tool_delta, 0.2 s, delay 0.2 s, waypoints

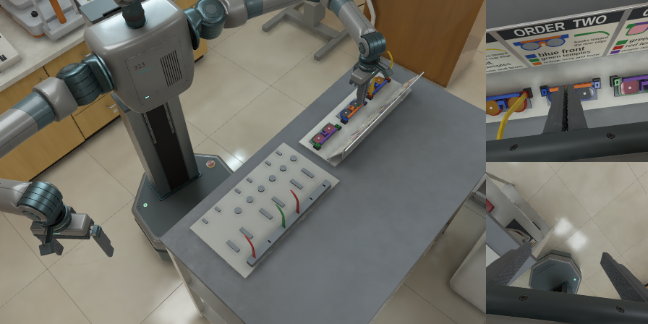R -490 1050 480, 0 100 0, -100 0 6, 128. L 359 1230 1137, 0 100 -1, -69 0 -72, 4. Base. Camera 1316, -5 81 58, 100 7 0

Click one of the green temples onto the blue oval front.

R500500500500500500500 L492451508501503501496 B500500500
